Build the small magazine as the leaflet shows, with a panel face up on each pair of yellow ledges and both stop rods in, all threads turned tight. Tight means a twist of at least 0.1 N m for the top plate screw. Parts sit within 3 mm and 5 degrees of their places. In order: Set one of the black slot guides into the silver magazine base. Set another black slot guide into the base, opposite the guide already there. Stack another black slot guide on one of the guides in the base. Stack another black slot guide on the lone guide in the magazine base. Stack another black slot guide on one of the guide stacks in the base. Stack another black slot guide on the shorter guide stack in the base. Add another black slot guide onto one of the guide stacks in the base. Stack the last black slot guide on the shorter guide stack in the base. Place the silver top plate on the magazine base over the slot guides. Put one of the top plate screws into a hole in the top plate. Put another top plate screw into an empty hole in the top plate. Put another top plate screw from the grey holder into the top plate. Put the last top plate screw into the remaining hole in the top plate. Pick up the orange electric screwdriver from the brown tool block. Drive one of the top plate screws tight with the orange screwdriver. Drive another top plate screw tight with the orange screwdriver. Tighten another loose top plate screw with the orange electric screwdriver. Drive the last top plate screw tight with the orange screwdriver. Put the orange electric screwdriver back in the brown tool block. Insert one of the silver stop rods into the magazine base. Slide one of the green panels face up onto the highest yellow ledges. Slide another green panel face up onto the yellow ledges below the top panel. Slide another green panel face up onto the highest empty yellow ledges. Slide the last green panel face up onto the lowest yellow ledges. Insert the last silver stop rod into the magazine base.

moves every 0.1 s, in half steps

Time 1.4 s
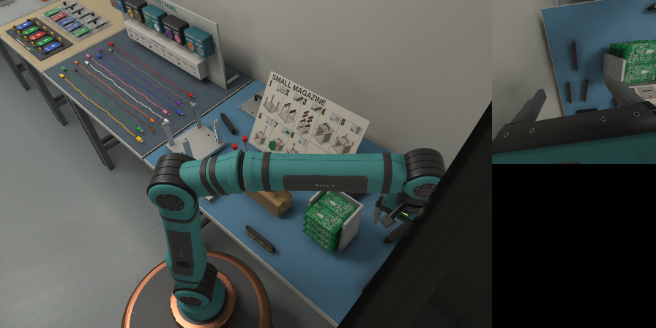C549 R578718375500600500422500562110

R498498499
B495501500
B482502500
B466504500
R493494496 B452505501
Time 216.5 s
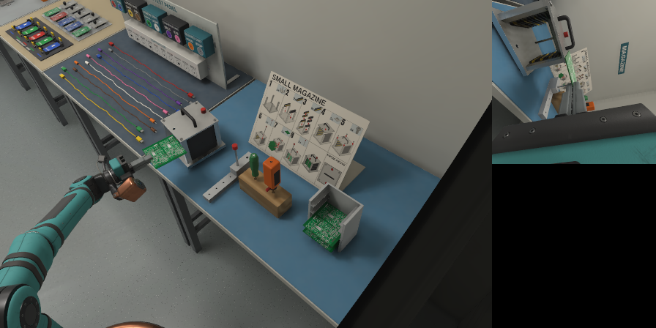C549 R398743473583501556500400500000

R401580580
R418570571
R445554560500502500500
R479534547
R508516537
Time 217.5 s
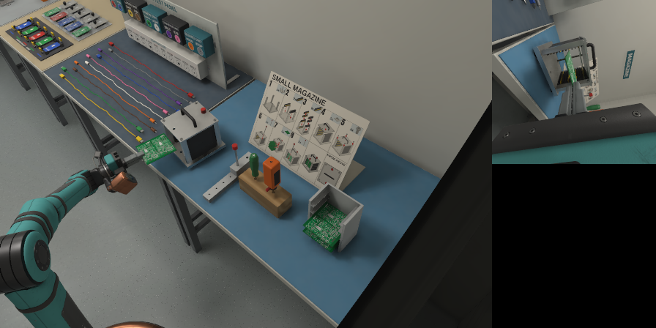C549 R385758492584500554500400500000

hold
hold
R501498498
R505498495
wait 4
R510496506
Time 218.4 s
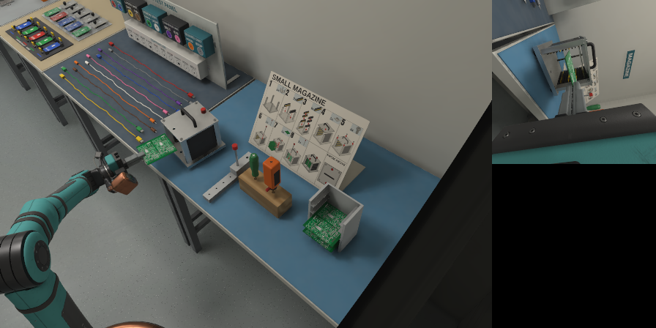C549 R386758492584500554500400500000

R521496515
R530498521
R532498520
R529498517
R524496514
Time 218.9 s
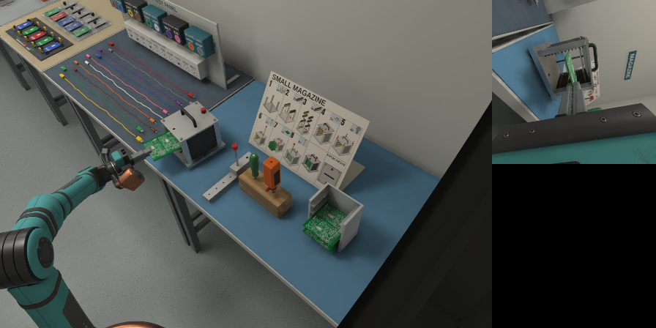C549 R392758496584500554500400501000

R515496510
R508496506502498499500
R504496501502496499500
R508496498502492499500
R512496497500490500500
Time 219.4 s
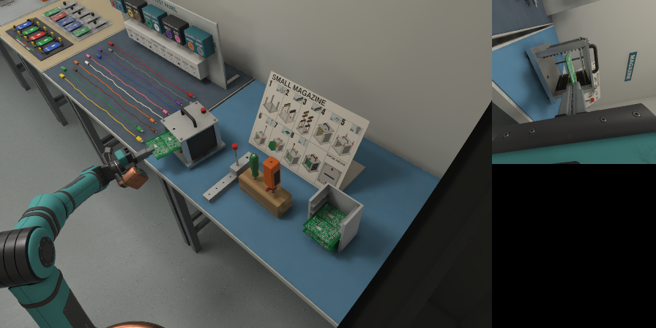C549 R394758497583500556500400500000

R514496496500488500500
R516496498
R516498500500494500500
hold
R506498498
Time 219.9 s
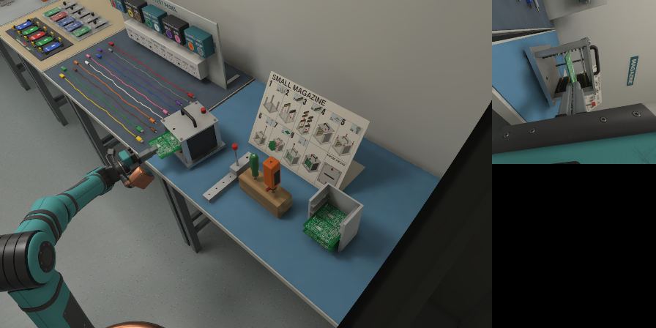C549 R397758498580500560500400500000

hold
hold
R512496507
R525496516
R543496530
R556496539
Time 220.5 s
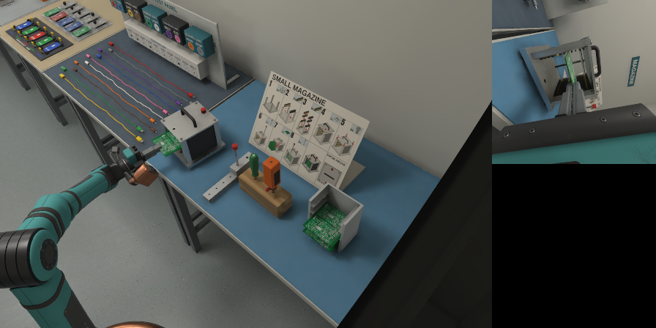C549 R401758501580500560500400500000

R564496545
R566498547
R561496544
R558498539
R546496531
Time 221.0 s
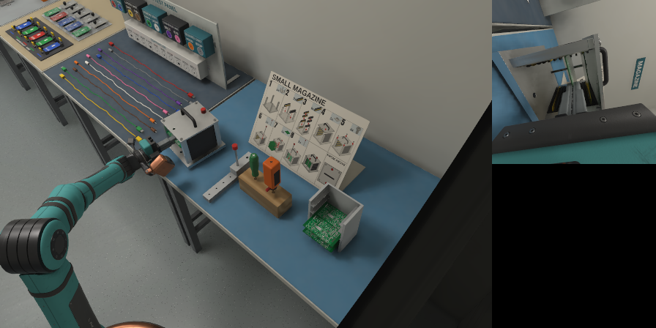C549 R414758511580500560500400500000

R535498522
R520498511
hold
hold
hold
R499498498500500500514
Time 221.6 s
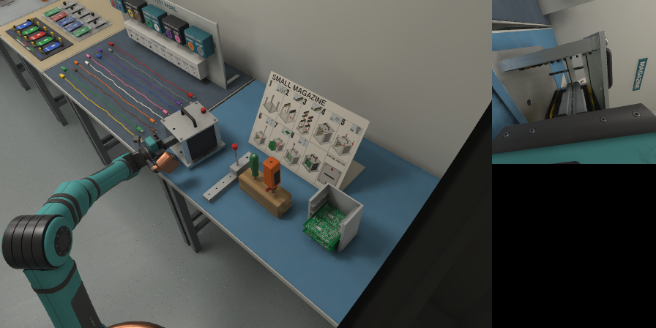C549 R418758513580500560500400500000

hold
hold
hold
R498496494
R486496487
R472496474
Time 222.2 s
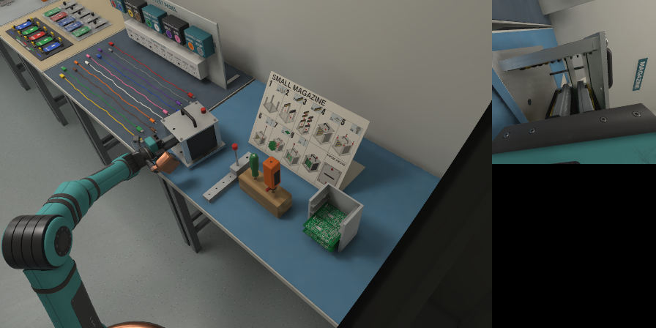C549 R417758513580500560500400500014

R452496453
R446496429
R469500407
R508500388502498499500
R545504372
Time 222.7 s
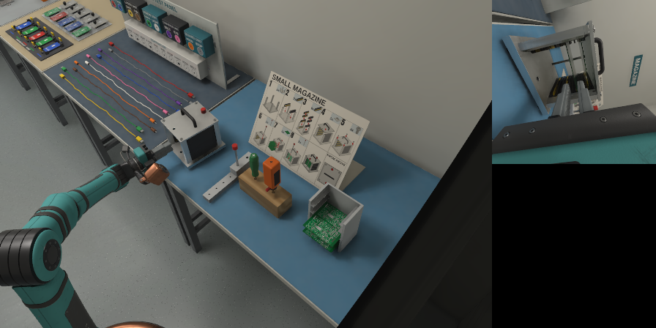C549 R410759499580500561500400500014

R565504361500496500500
R573504354500496500500
R577504353498496501503
R582506356500496500500
R587506361
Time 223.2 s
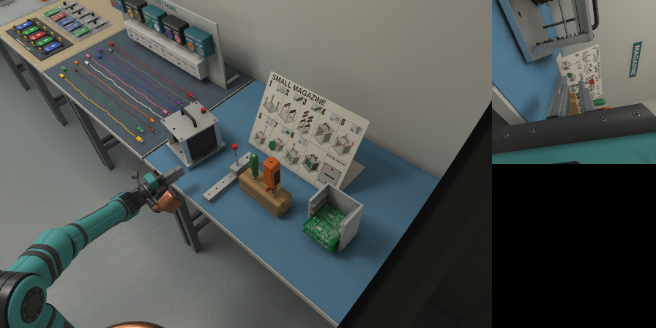C549 R423760472578499563499400500017

R597506367500498500500
R606504375500498500500
R613504387
R617506401501498502500
R623506416500498500500
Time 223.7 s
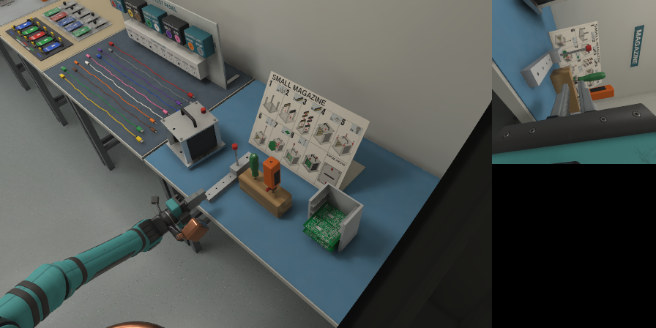C549 R444761446576499565499400500017

R627506425500498500500
R635504431500498500500
R640504436500498500500
R645504437500498500503
R646504435500498500500
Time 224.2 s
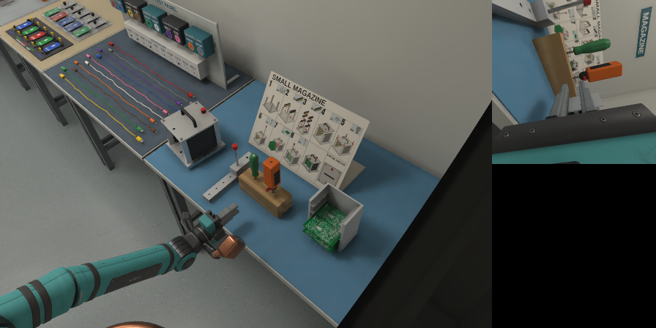C549 R475763430574500568500400500020

R647502428500498500500
R644500419500498500500
R639500409500498500500
R633498401500498500500
R626498396500498500500
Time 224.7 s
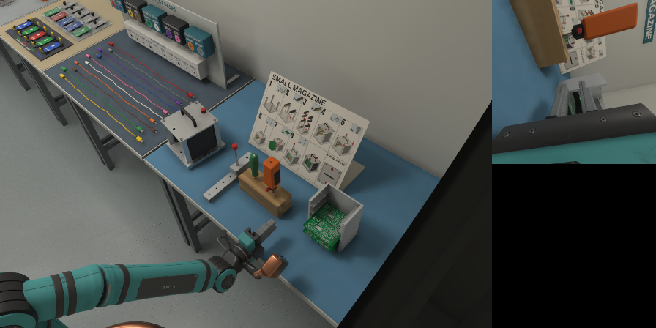C549 R504764413572500570500400500020

R619498396
R607496410502498499500
R588498435
R568496470
R550496501
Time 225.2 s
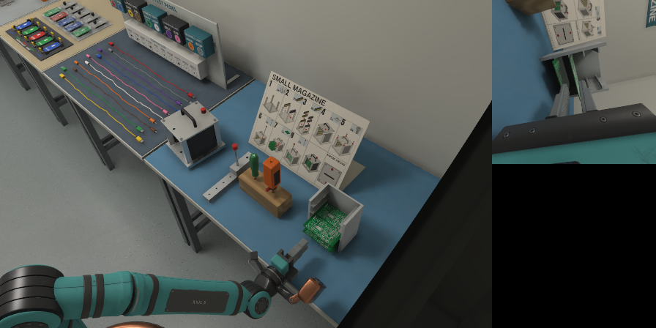C549 R524764396570500571500400500020

R531496517
R517496516
hold
hold
hold
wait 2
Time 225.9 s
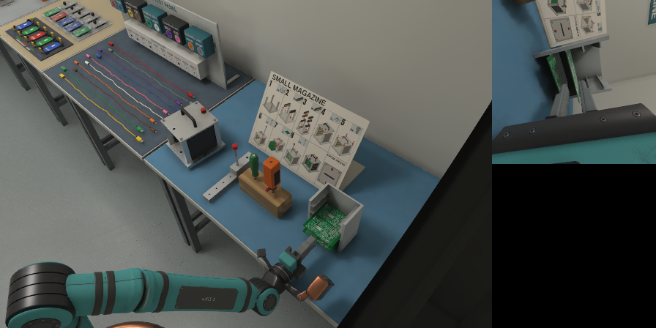C549 R530764398571500571500400500020

R496498501
R494498502
hold
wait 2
R506496507
R512496513
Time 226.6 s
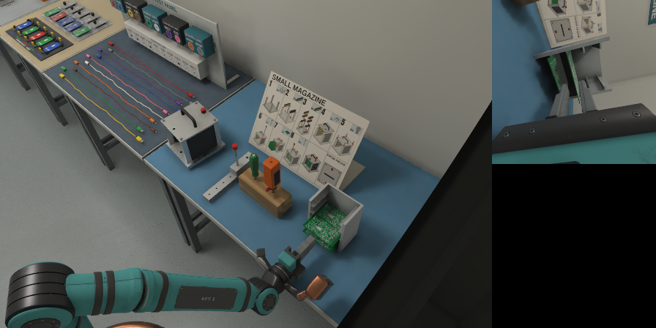C549 R530764398571500571500400500020

R523496523
R526498526
R523496525
R516498521
R509496512
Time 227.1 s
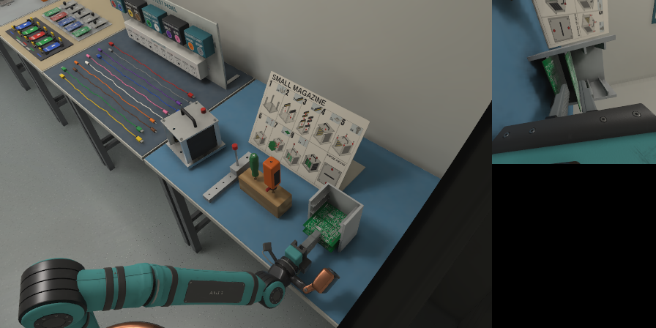C549 R535764403571500571500400500020

R503496505500500500480
hold
hold
hold
hold
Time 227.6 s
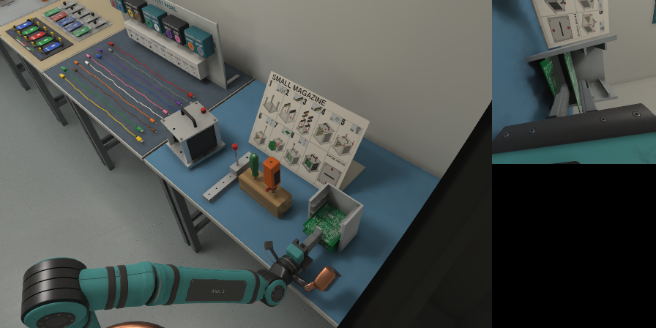C549 R536764404571500571500400500017

hold
R495498497
R487496489
R472496474
R450496453
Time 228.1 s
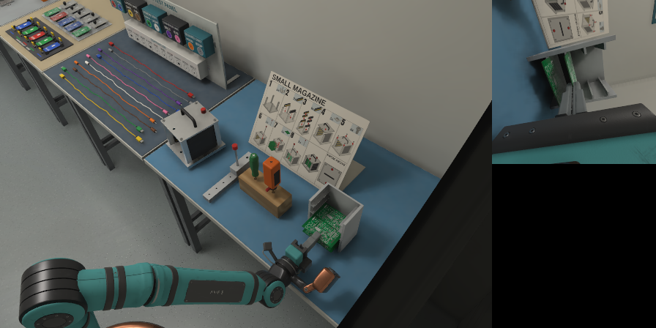C549 R534764402571500571500400500000

R430496432
R415496419
R411494414
R418490431
R424484454
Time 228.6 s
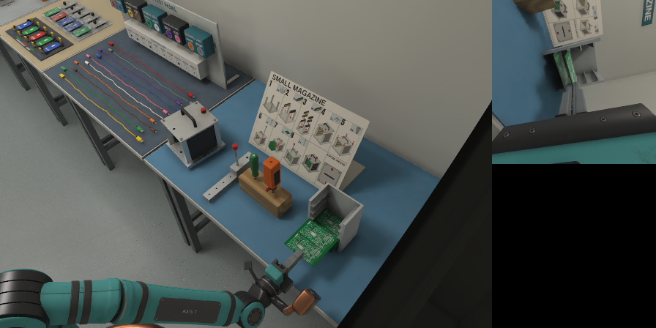C549 R520764388571500571500400500000

R422466496
R414448535499502498500
R403430565499504498500
R395422579
R388420583500504500500
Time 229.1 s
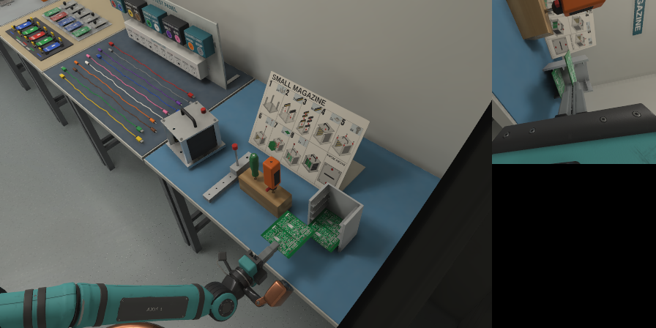C549 R503755391572500569500400500000

R383424583
R376436578500504500500
R372450573
R370470565500504500500
R370486557
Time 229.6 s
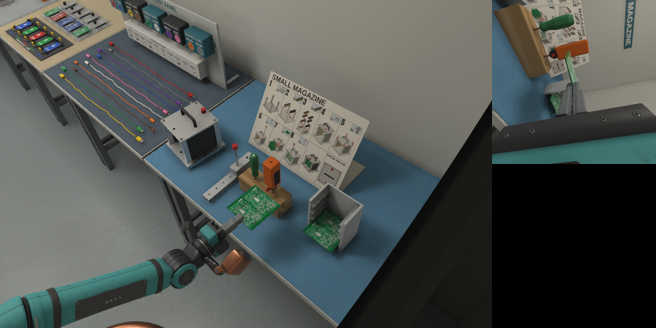C549 R475741410574500567500400500000

R375498550500502500500
R377506545500502500500
R380508540
R384512539500502500500
R388512538500502500500
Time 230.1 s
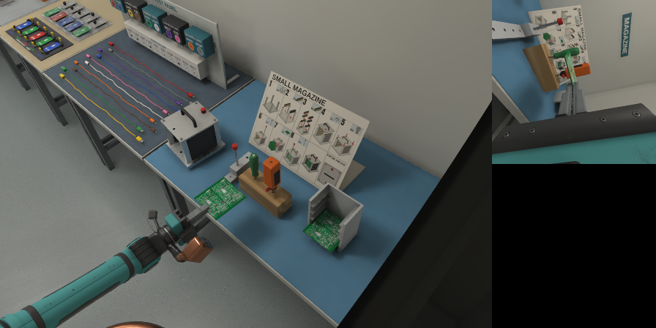C549 R449742419576500565500400500000

R393512541
R396512546500502500500
R400512551500502500500
R400512560
R399512570499502498500
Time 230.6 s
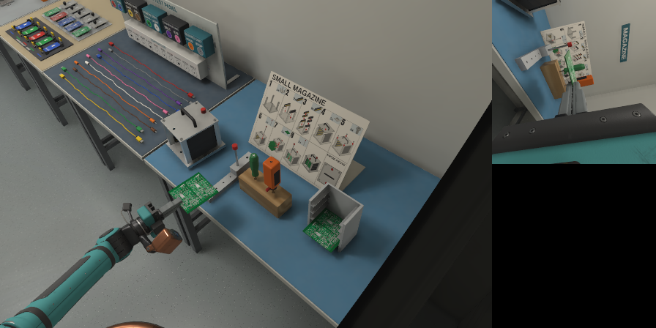C549 R428745429577500563501400500000

R395514581499504498500
R394514598
R393516611500504500500
R398516624502504499500
R404516631502504499500
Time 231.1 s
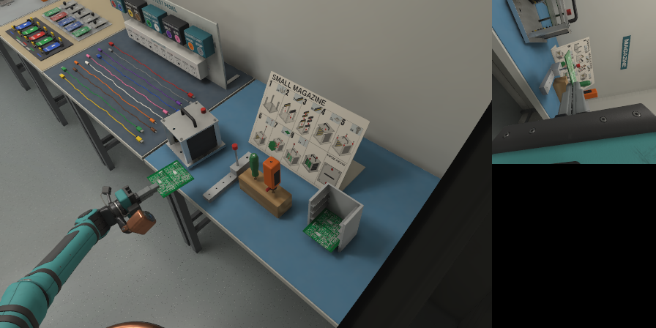C549 R406749449579501561501400501000

R410514636501504498500
R412514635501504498500
R413518633501504498500
R418526627502504499500
R432538605500506500500
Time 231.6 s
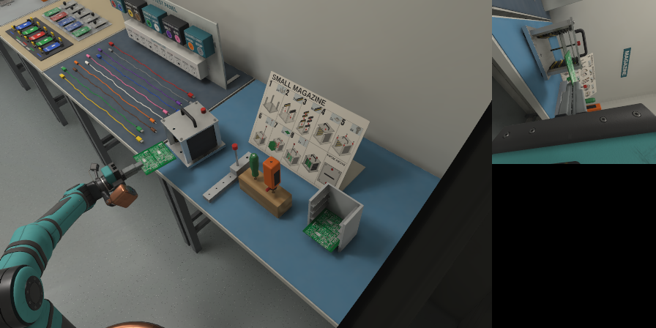C549 R389752475581500558500400500000

R451550579500506500500
R480558549500506500500
R504558530502506499500
R524542521
R532522520
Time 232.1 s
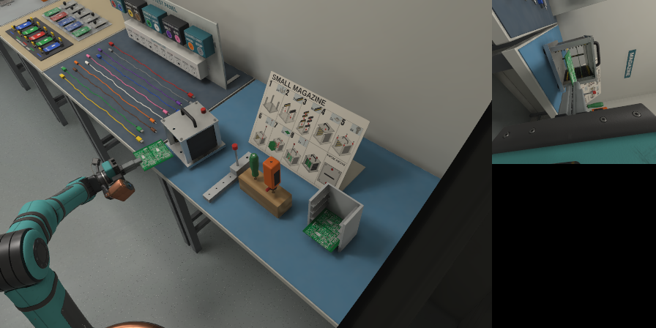C549 R382764489584500555500400500000

R524506514
R514498507
hold
hold
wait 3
R503496495
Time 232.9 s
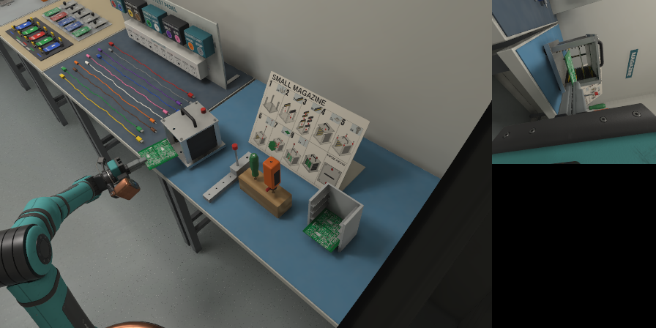C549 R386766492584500554500400500000

hold
hold
hold
hold
R512498505
R522498513
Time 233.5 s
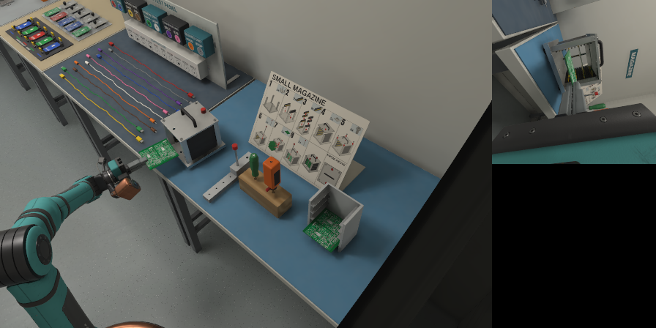C549 R387766492584500554500400500000

R532498520
R532498520
R529496517
R524496514
R515496510
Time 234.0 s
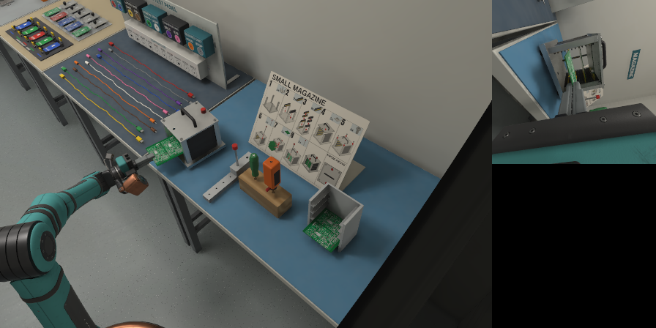C549 R392766496584500554500400500000

R508496506499498498500
R504496501499496498500
R508496498501492498500
R512496497502490499500
R514498496502488499500
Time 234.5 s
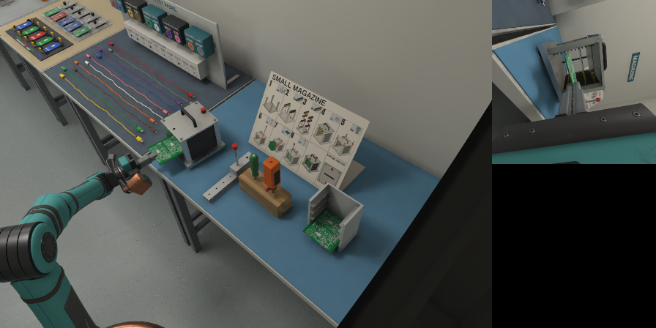C549 R394766497582499557499400500000

R516498498
R516498500500494500500
hold
R506496498
hold
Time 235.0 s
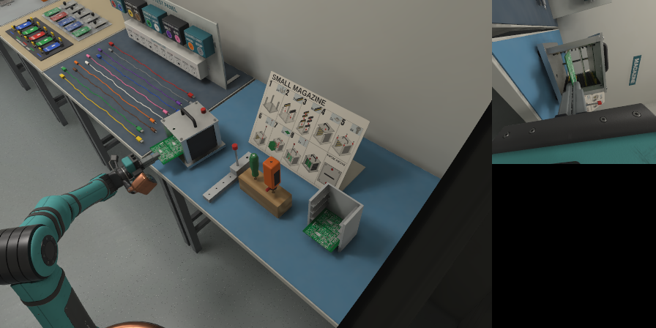C549 R397766497580500561500400500000

hold
hold
R512496507
R525496518
R546498531
R556498539
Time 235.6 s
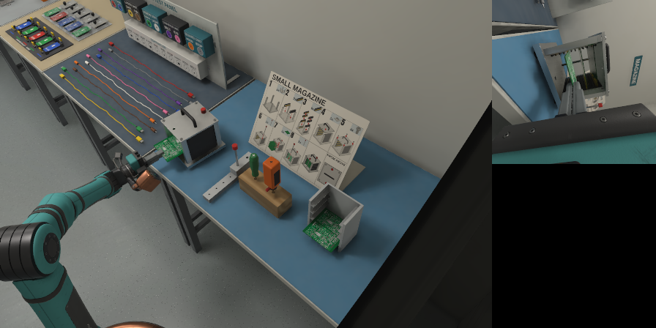C549 R402766501580499561500400500000

R564498545
R564496545
R561496544
R556498539
R546496531
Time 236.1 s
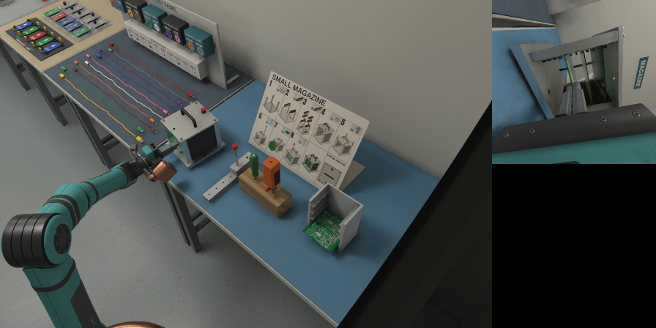C549 R414766511580500561500400500000

R535498522
R520498511
hold
hold
hold
R499496498500500500514
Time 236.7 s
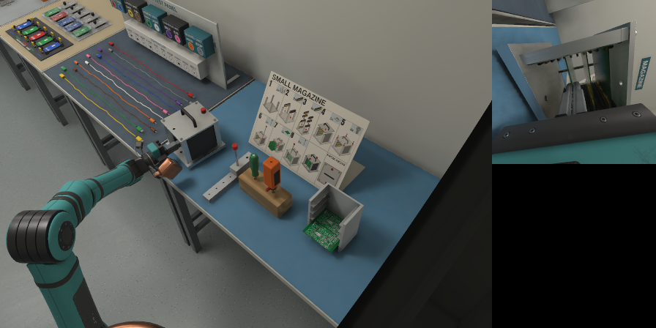C549 R418766513580499561499400500000

hold
hold
hold
R498498494
R488498487
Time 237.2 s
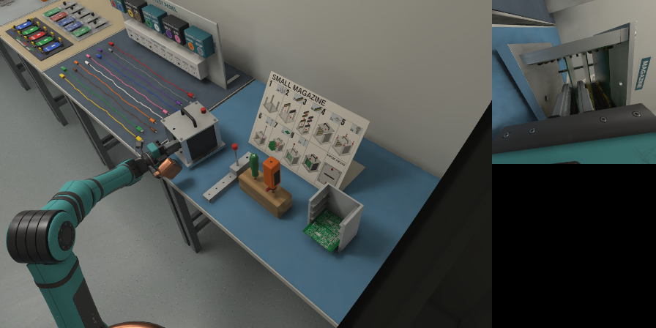C549 R418766513580500561499400500014

R472498474
R452496453
R444494430500500500503
R469494407
R508494388499498502500
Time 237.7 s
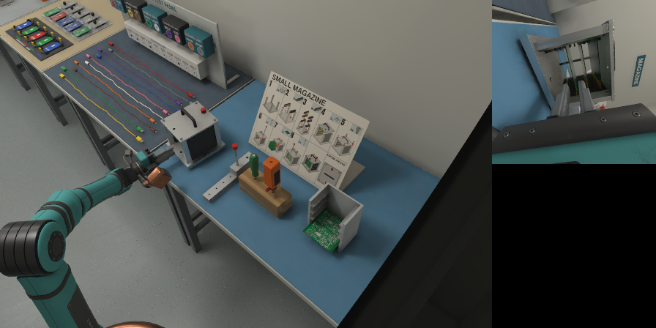C549 R409766501580499561499400500017

R547494372499496502500
R567494360497496505505
R575494354
R577494353497498503503
R582494356497496503500
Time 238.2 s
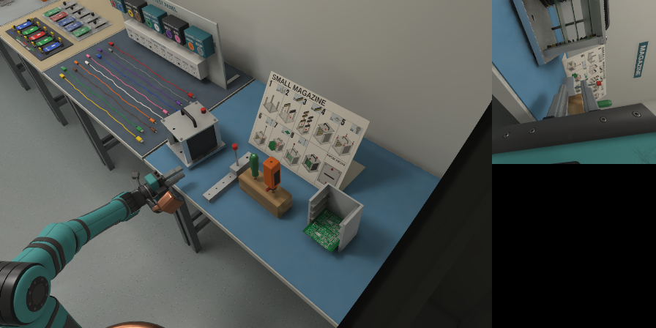C549 R423765472578502563501400502025

R587494361497496503503
R597494367
R606496377499498502503
R614496389497498503500
R619494400497498503503
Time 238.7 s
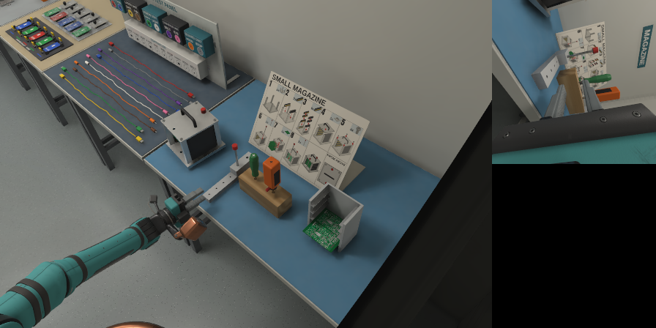C549 R445764446575505566503400503034

R622494414497498503500
R629494425499498502503
R635494433499498502500
R641494438499498502500
R645494437497498503504
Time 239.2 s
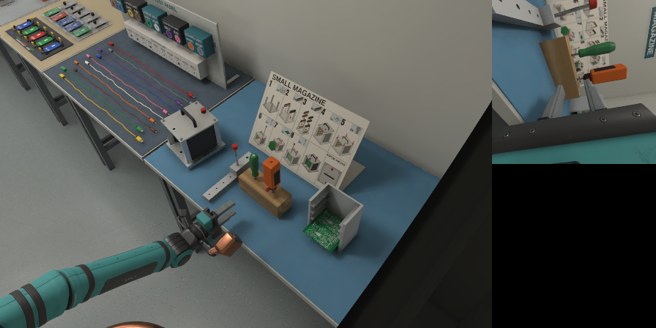C549 R472763431573507568505400505042

R646496435497498503500
R646500426497498503500
R644504419499498502500
R639512409499498502500
R634516403
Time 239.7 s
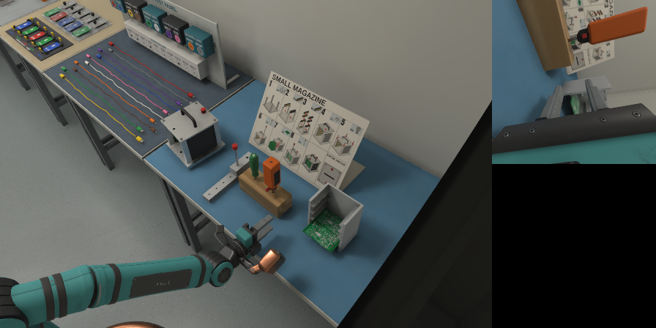C549 R499764416572510569507401507041

R624520399499498502500
R618522399
R605520410499498502500
R588516435
R567508470
